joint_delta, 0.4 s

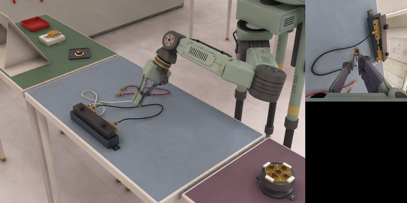R joints -54 99 76 137 -74 -80 23, 663 -127 81, 55 -16 -82, 77 -28 57, 9. Torso joints 592. Base. Camera 1411 983 938, -49 -68 -54, -80 60 -2

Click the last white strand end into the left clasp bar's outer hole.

R483550531422440543982491 B500500500
